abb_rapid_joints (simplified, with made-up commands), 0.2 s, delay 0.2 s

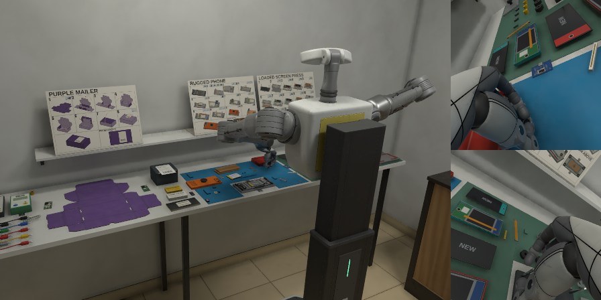R joints 22 105 -63 137 19 -45 98, 457 -459 155, 0 0 -100, 97 -24 0, 10, tips 17 32 122, 18 69 124, 7 47 80, -10 44 71. L joints 70 15 -87 72 72 -33 3, 648 -153 8, 0 0 -100, -31 95 0, 0, tips 18 -39 123, 19 -63 124, 7 -48 70, -11 -45 62. Torso joints 820. Base. Camera -1085 1025 896, 83 -43 -35, -45 -89 2
T_ROB_R: MoveAbsJ [21.7,105.1,-62.6,136.9,18.7,-44.8,98.1], v10, fine, tool0;
T_ROB_R: g_MoveTo 10.1;
T_ROB_R: Set_thumb [16.6,31.8,122.1];
T_ROB_R: Set_index [18.3,69.4,123.8];
T_ROB_R: Set_middle [6.7,46.7,80.4];
T_ROB_R: Set_ring [-10.4,43.7,71.4];
T_ROB_L: MoveAbsJ [69.5,14.7,-87.2,72.1,72.0,-33.4,3.4], v10, fine, tool0;
T_ROB_L: g_MoveTo 0.0;
T_ROB_L: Set_thumb [17.7,-39.1,122.5];
T_ROB_L: Set_index [19.1,-62.9,123.7];
T_ROB_L: Set_middle [6.9,-47.7,70.3];
T_ROB_L: Set_ring [-11.1,-44.8,62.3];
Set_torso [819.8];
Set_base [0.0,0.0,0.0];

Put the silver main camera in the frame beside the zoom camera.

T_ROB_R: g_MoveTo 10.0;
T_ROB_R: Set_thumb [16.5,32.0,122.1];
T_ROB_R: Set_index [18.3,69.5,123.9];
T_ROB_R: Set_middle [6.2,47.0,80.5];
T_ROB_R: Set_ring [-11.1,43.2,71.9];
T_ROB_L: MoveAbsJ [70.2,16.1,-86.7,74.8,71.2,-34.4,5.1], v80, fine, tool0;
T_ROB_L: g_MoveTo 0.3;
T_ROB_L: Set_thumb [17.8,-44.1,121.2];
T_ROB_L: Set_index [19.9,-57.8,121.5];
T_ROB_L: Set_middle [6.9,-48.1,69.6];
T_ROB_L: Set_ring [-11.1,-45.1,61.6];
Set_base [0.0,0.1,0.0];
